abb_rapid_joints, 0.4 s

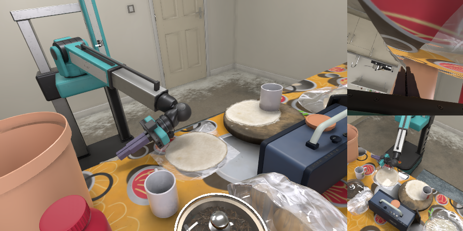R joints -23 75 241 -68 -105 -79, 733 26 798, 2 -96 -27, 98 7 -17, 2. Torso joints 552. Camera 1330 -21 1246, -79 35 -50, 47 87 -12
MoveAbsJ [-22.7,74.7,240.6,-68.5,-105.4,-78.6], vmax, fine, tool0;
g_MoveTo 1.7;
Set_torso [551.5];

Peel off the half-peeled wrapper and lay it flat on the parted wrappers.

MoveAbsJ [-24.0,73.4,212.5,-71.8,-100.0,-79.7], vmax, fine, tool0;
g_MoveTo 0.0;
